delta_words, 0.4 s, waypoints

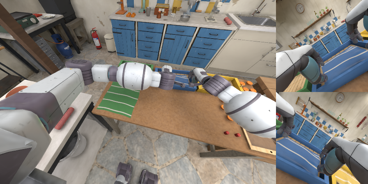R 400 517 481, 7 93 36, 17 -37 91, 29, tips 21 33 154, 30 82 155, 6 82 155. L 205 521 510, 7 93 36, -18 37 -91, 35, tips 21 -27 154, 30 -82 155, 6 -82 154. Base. Head 15 55. Camera 595, 0 81 58, 100 0 0

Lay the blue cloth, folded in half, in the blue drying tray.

R left 2 up 51 near 10 tipnear 21 tipleft 4 close 1t500500500i500500500m500500500 L left 2 up 51 near 10 tipnear 21 tipleft 4 close 6t500494499i500499500m500500500 B500500500
